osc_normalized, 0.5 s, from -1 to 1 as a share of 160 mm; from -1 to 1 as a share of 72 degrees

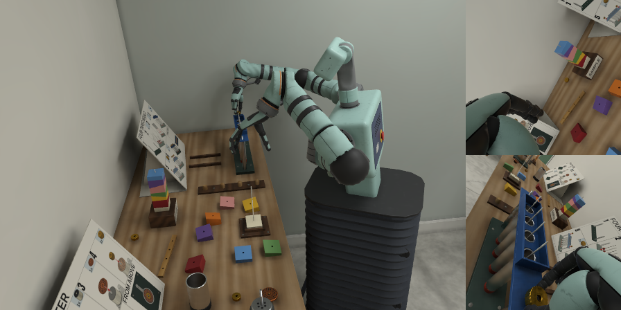R 584 -198 1054, -1 2 -100, 8 100 2, 11, tips 12 24 104, 13 56 105, 5 38 53. L 247 420 1222, -9 20 -98, -93 -37 1, 81, tips 13 10 103, 18 -89 104, 3 -90 105. Base. Camera -176 1335 1748, 41 -78 -47, -90 -42 -9

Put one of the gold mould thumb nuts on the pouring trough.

[0.003, 0.001, 0.010, -0.017, -0.013, -0.096, 1.00, 0.008, 0.015, -0.003, 0.003, -0.016, -0.004, 0.000, 0.000, 0.000, 0.000, 0.000, 0.000, 0.000, 0.000, 0.000, -1.00, 0.000, 0.000, 0.000, 0.000, 0.000, 0.000, 0.000, 0.000, 0.000, 0.000, 0.000, 0.000]
